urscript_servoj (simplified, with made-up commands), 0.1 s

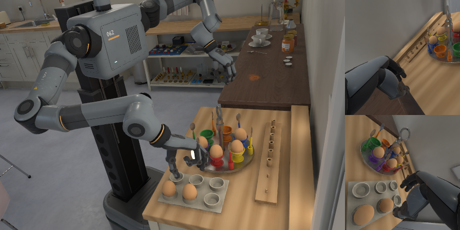R joints 19 62 -22 105 74 -57 -34, 590 -299 112, 18 -11 -98, 54 84 1, 59, tips 16 9 123, 27 84 124, 6 85 125, -13 40 66. L joints 65 92 -73 131 -126 56 -110, 460 197 162, 0 -1 -100, -100 0 0, 23, tips 17 -27 123, 25 -66 125, 6 -66 124, -13 -41 67. Torso joints 681. Base. Camera 971 -782 655, -56 66 -50, 81 57 -14
right: servoj([0.3308, 1.0804, -0.3887, 1.8401, 1.2837, -0.9900, -0.5936])
right: rq_move(99)
right: set_thumb([0.016, 0.009, 0.123])
right: set_index([0.027, 0.084, 0.124])
right: set_middle([0.006, 0.085, 0.125])
right: set_ring([-0.013, 0.040, 0.066])
left: servoj([1.1308, 1.5987, -1.2737, 2.2943, -2.1952, 0.9823, -1.9181])
left: rq_move(195)
left: set_thumb([0.017, -0.027, 0.123])
left: set_index([0.025, -0.066, 0.125])
left: set_middle([0.006, -0.066, 0.124])
left: set_ring([-0.013, -0.041, 0.067])
set_torso([0.681])
set_base([0.000, 0.000, 0.0000])

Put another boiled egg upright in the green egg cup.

right: servoj([0.3019, 1.0771, -0.3909, 1.8237, 1.2639, -0.9594, -0.5943])
right: rq_move(98)
right: set_thumb([0.017, 0.009, 0.123])
right: set_index([0.027, 0.085, 0.124])
left: set_index([0.025, -0.067, 0.125])
left: set_ring([-0.013, -0.040, 0.066])
set_base([0.000, 0.000, 0.0005])
